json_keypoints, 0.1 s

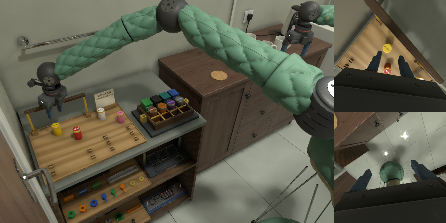R 631 -114 1018, 0 0 -100, 0 -100 0, 110. L 629 1008 873, 11 14 -98, 76 -64 -1, 46. Base. Camera -303 789 1609, 73 -22 -65, -26 -96 3
{"right": {"points": [631.6, -113.5, 1137.8, 631.4, -48.5, 1017.8, 631.4, -178.5, 1017.8]}, "left": {"points": [615.9, 990.6, 991.4, 654.7, 986.6, 873.2, 604.1, 1029.3, 873.7]}, "base": [0.0, 0.0, 0.000]}

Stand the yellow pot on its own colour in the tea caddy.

{"right": {"points": [631.6, -113.6, 1137.9, 631.5, -48.5, 1018.0, 631.4, -178.5, 1017.9]}, "left": {"points": [613.7, 1003.4, 962.2, 653.3, 1000.0, 844.2, 602.9, 1042.8, 844.6]}}
